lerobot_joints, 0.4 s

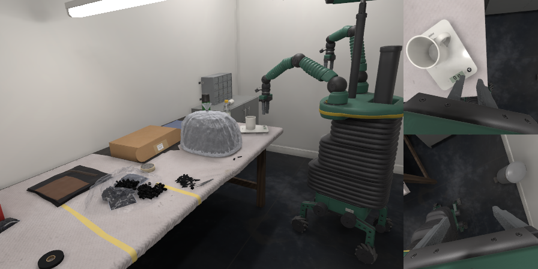R joints 29 8 -11 96 2 76 -40, 366 -440 1143, 0 0 -100, 0 -100 0, 110. L joints -10 56 -3 68 2 56 0, 612 115 883, 0 0 -100, -12 -99 0, 31. Torso joints 643. Base. Camera -526 1885 1424, 69 -64 -32, -70 -72 -6
{"right_j1.pos": 28.6, "right_j2.pos": 8.3, "right_j3.pos": -11.3, "right_j4.pos": 95.7, "right_j5.pos": 1.7, "right_j6.pos": 76.2, "right_j7.pos": -40.1, "right_grip.pos": 100, "left_j1.pos": -9.9, "left_j2.pos": 55.9, "left_j3.pos": -2.6, "left_j4.pos": 67.8, "left_j5.pos": 2.4, "left_j6.pos": 56.0, "left_j7.pos": 0.3, "left_grip.pos": 28, "t1.pos": 643.1, "forward.pos": 0.0, "left.pos": 0.0, "turn_left.pos": 0.0}

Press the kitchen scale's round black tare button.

{"right_j1.pos": 28.5, "right_j2.pos": 8.3, "right_j3.pos": -11.2, "right_j4.pos": 95.6, "right_j5.pos": 1.7, "right_j6.pos": 76.2, "right_j7.pos": -40.0, "right_grip.pos": 100, "left_j1.pos": -11.6, "left_j2.pos": 49.0, "left_j3.pos": -2.5, "left_j4.pos": 67.3, "left_j5.pos": 2.2, "left_j6.pos": 63.7, "left_j7.pos": 2.1, "left_grip.pos": 84, "t1.pos": 643.0, "forward.pos": -0.1, "left.pos": 0.0, "turn_left.pos": 0.0}
